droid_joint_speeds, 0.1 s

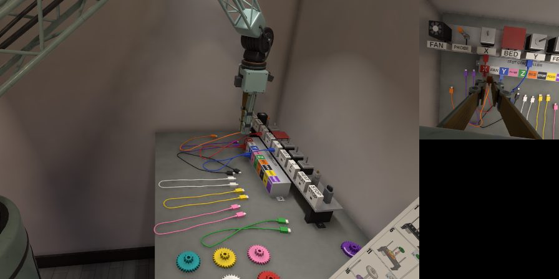R joints 11 47 84 0 48 36, 911 -163 127, 1 0 -100, -73 -68 -1, 15. Torso joints 166. Base. Camera -18 -588 573, 75 48 -45, 56 -82 8

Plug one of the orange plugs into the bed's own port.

[0.20, 0.07, -0.06, 0.04, 0.02, -0.29, 1.00, 0.000, 0.000, 0.000, 0.00]
